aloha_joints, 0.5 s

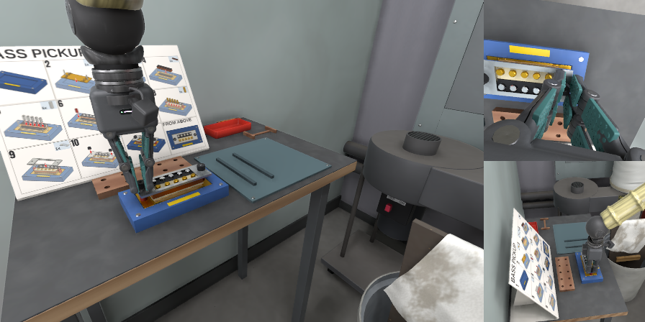R joints 141 -7 -11 91 16 -52 11, 815 -249 66, 0 0 -100, 42 91 0, 10. Torso joints 499. Camera 455 -71 274, 55 -71 -44, -79 -62 1
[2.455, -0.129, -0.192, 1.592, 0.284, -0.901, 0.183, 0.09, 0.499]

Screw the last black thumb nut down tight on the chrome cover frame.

[2.412, -0.270, -0.359, 1.592, 0.531, -0.962, 1.047, 0.06, 0.499]
